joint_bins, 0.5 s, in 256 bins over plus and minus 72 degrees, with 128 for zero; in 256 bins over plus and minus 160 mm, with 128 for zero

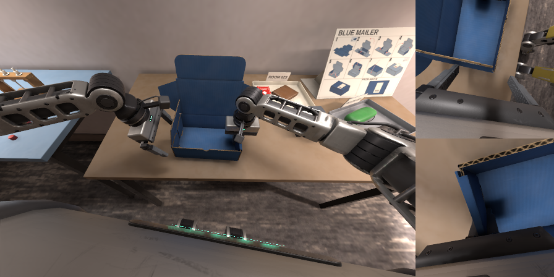R joints 61 21 -79 88 63 -89 60, 441 -56 818, 0 0 -100, -9 100 0, 9. L joints 55 69 -68 131 75 -68 153, 356 186 912, 18 -33 -93, -98 -8 -16, 110. Torso joints 423. Base. Head 9 55. Camera 111 11 1285, 57 9 -82, 16 -99 0

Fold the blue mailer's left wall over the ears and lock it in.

128 128 128 128 128 128 128 14 136 95 115 122 105 94 137 255 128 128 128 128 128 128
